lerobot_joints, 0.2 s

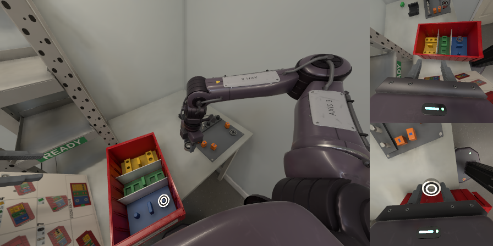R joints 113 50 -115 118 -73 11 65, 424 -189 164, 0 8 -100, -100 -2 0, 46. L joints 98 88 -72 119 -77 35 -137, 423 260 335, 22 -60 -77, -97 -7 -23, 50. Torso joints 788. Base. Head -24 45. Camera 129 -33 645, 64 -29 -71, -41 -91 0
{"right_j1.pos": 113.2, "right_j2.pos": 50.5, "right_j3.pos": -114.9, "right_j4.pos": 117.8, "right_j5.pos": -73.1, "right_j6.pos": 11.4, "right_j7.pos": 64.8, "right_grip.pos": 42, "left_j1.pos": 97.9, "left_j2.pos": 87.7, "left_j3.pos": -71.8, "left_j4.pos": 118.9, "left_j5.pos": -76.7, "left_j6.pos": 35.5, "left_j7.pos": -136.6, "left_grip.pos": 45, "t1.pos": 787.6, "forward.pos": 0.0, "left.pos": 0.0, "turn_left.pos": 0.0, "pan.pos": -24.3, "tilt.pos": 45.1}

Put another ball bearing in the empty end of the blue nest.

{"right_j1.pos": 111.8, "right_j2.pos": 43.5, "right_j3.pos": -111.2, "right_j4.pos": 121.7, "right_j5.pos": -72.2, "right_j6.pos": 11.3, "right_j7.pos": 76.0, "right_grip.pos": 33, "left_j1.pos": 97.9, "left_j2.pos": 87.7, "left_j3.pos": -71.7, "left_j4.pos": 118.9, "left_j5.pos": -76.7, "left_j6.pos": 35.5, "left_j7.pos": -136.6, "left_grip.pos": 45, "t1.pos": 787.4, "forward.pos": -0.1, "left.pos": -0.1, "turn_left.pos": 0.0, "pan.pos": -24.2, "tilt.pos": 45.1}
